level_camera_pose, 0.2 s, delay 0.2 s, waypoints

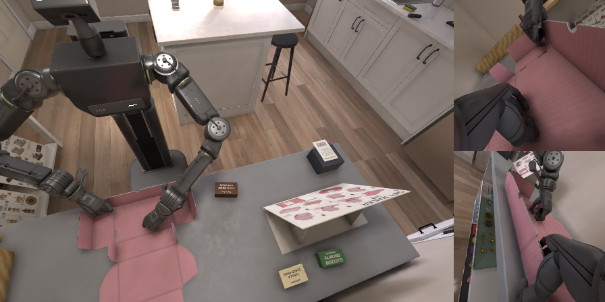R -444 857 260, 4 100 -2, 89 -4 -45, 29, tips 13 11 91, 13 68 92, 5 37 62, -8 34 56, -18 33 50. L -233 872 209, 0 100 -1, 84 1 54, 5, tips 14 -28 87, 15 -53 87, 5 -36 61, -8 -34 55, -18 -33 49. Base. Camera 1689, 6 84 55, 100 -7 0
R389714315504600498589496455029t500500500i500500500m500500500r500500500l500500500 L442718302500600499584501554005t500500500i500500500m500500500r500500500l500500500 B500500500

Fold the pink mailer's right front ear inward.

R388714314505600498590495456029r500501499l500500499 L442721303500600500584501554013t500506504i499497504m500500499r500500499l500500499
